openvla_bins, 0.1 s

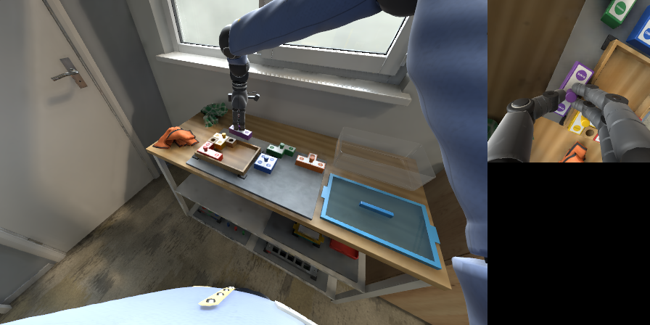R -17 -184 802, 0 70 72, -10 71 -69, 8, tips 0 -16 176, 15 15 178, -15 15 178. Camera 544, 0 -70 -71

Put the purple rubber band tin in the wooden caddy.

130 135 115 127 148 149 0 128 128 128 128 128 128 128 128 128
